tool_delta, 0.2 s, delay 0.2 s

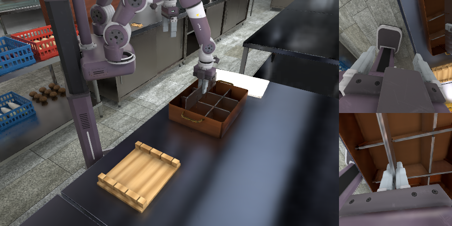R 165 571 1013, -1 100 0, 84 1 -55, 10. L 0 349 1217, 0 100 0, 38 0 -93, 94. Base. Camera 685, 0 57 82, 100 -1 0

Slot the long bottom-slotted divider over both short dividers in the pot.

R501500524500500500490 L500500500500500500500 B500500500
